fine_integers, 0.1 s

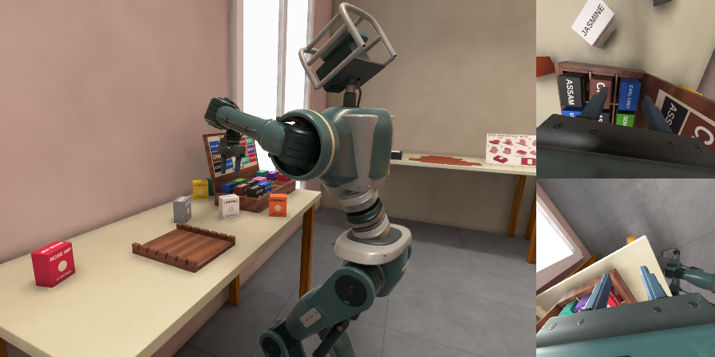R 448 -459 151, 0 -1 -100, -100 2 0, 51. L 546 2 150, 4 8 -100, 99 15 5, 60. Base. Camera -369 848 405, 62 -75 -22, -77 -64 2
44765,-45905,15147,22010,-22348,85,5090,54561,163,15017,-20280,-23653,-1433,5996,0,0,0

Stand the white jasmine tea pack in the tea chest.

44770,-45875,15170,22006,-22344,94,5090,52093,2673,15173,-21190,-21987,-2754,5996,11,3,-3
